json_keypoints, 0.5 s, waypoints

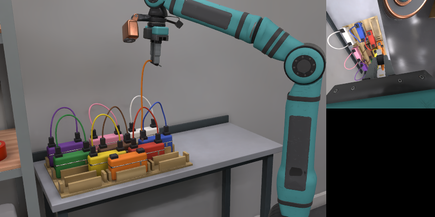R 523 184 451, 3 9 -100, -93 36 0, 19. Base. Camera -441 1145 645, 67 -69 -27, -72 -69 -3
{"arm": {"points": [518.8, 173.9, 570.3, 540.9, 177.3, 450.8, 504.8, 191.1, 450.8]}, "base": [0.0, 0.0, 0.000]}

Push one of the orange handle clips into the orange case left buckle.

{"arm": {"points": [534.8, 208.5, 544.8, 548.4, 216.0, 425.4, 529.7, 223.2, 425.4]}, "base": [-0.1, -0.1, 0.000]}
